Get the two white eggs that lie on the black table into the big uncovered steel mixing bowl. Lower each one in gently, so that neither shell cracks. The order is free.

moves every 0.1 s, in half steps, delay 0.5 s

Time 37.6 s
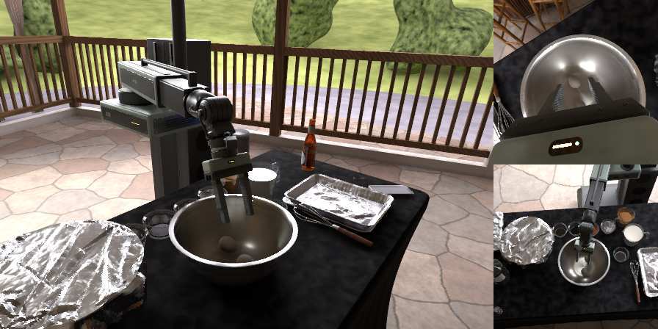C523 R497608421522591466416500446058e470547465

hold
hold
hold
hold
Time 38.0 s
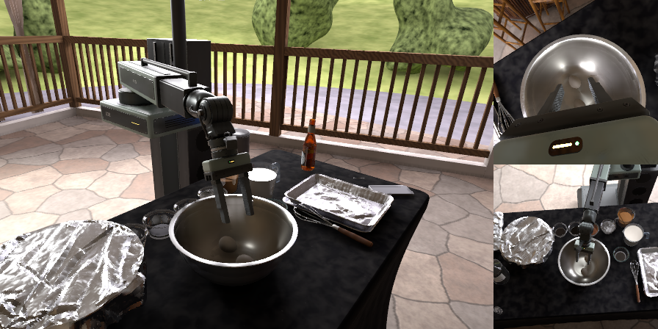C523 R497608421522591466416500446058e470547465

hold
hold
hold
hold
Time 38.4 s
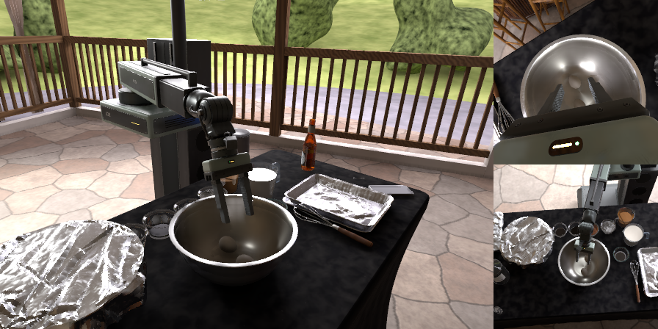C523 R497608421522591466416500446058e470547465

hold
hold
hold
hold
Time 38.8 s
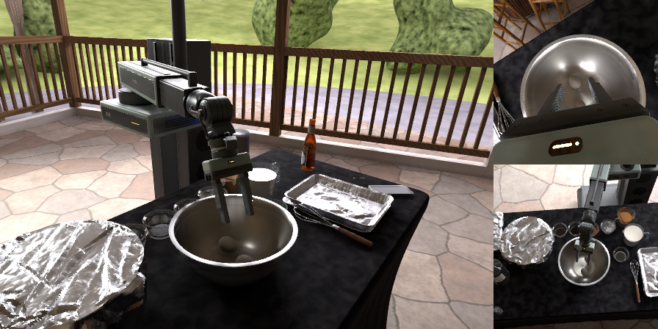C523 R497608421522591466416500446058e470547465

hold
hold
hold
hold
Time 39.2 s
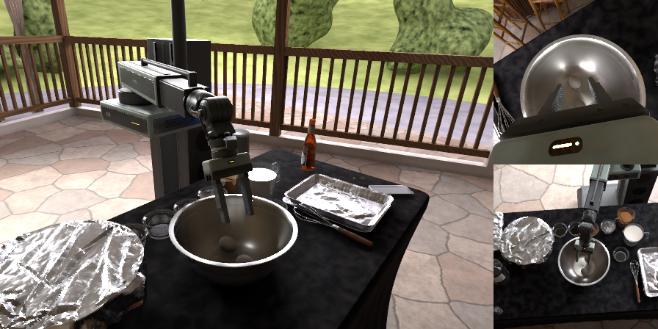C523 R497608421522591466416500446058e470547465

hold
hold
hold
hold
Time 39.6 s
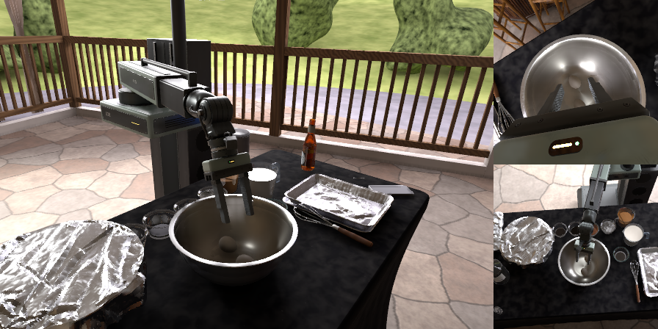C523 R497608421522591466416500446058e470547465

done
